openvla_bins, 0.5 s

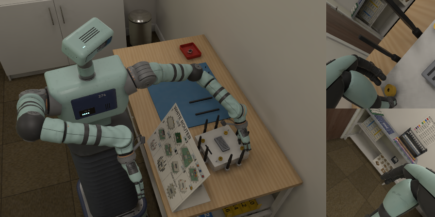R -97 280 1166, -2 67 74, 40 69 -61, 81, tips 13 -10 103, 18 89 104, 3 90 105. L 405 193 1627, 8 63 77, -42 -68 60, 33, tips 13 -17 104, 18 -62 105, 3 -62 106. Base. Camera 1405, 2 -67 -74

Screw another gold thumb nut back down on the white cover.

128 128 128 128 128 128 255 128 128 128 128 128 128 128 128 128 87 76 156 126 143 146 104 128 128 128 128 128 128 128 128 128 128 128 128
